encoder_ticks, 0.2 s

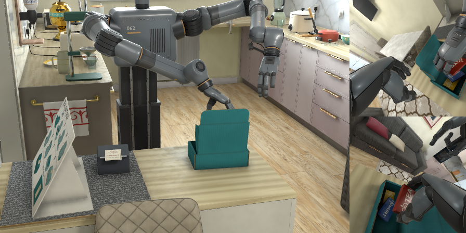R joints 88 18 -99 96 46 -43 58, 480 217 1051, 11 -7 -99, 49 87 -1, 77, tips 17 2 124, 28 94 125, 6 97 125, -16 90 121. L joints 68 106 -76 117 107 -38 -10, 542 372 1175, 1 0 -100, -85 52 0, 43, tips 17 -17 124, 26 -77 124, 6 -77 125, -13 -40 67. Torso joints 823. Base. Camera 2088 -409 1686, -91 25 -34, 26 96 0
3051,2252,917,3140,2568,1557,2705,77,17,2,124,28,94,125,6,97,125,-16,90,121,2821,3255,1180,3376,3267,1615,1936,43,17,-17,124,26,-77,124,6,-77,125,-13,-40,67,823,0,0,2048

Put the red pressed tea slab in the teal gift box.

3002,2217,892,3076,2519,1589,2710,62,18,11,125,28,87,125,6,95,125,-16,90,121,2816,3254,1176,3378,3263,1624,1936,43,17,-16,124,26,-77,124,6,-77,125,-13,-40,67,828,0,0,2048
